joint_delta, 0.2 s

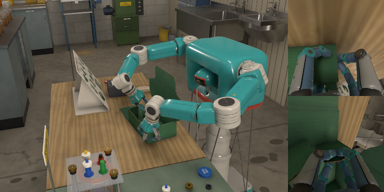R joints 85 29 -80 70 -59 98 98, 416 -84 60, -59 6 -81, -60 64 48, 1, tips 0 -7 122, 8 0 122, 0 7 122, -6 0 122. L joints 73 52 -71 93 -84 64 97, 511 147 40, 5 -40 -92, 71 66 -25, 10, tips 0 12 115, 23 0 119, 0 -11 115, -11 0 115. Torso joints 373. Base. Camera 911 1197 777, -32 -85 -43, -93 37 -3

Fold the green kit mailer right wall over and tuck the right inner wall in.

R500499502499501491505499t502519486i459504453m502460450r537504457 L498498501505500491507529t500515507i505500503m500482508r482500508 B500500500
